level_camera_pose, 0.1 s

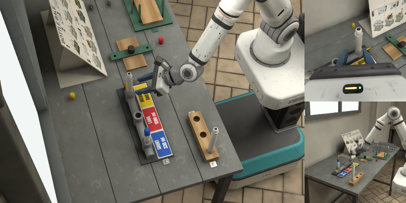R -23 1487 993, -79 60 10, 12 0 99, 46. Base. Camera 1617, 1 85 53, 100 -1 0
R494872498421560510512500599046 B500500500

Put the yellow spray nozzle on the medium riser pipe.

R493870488421559515518499598046
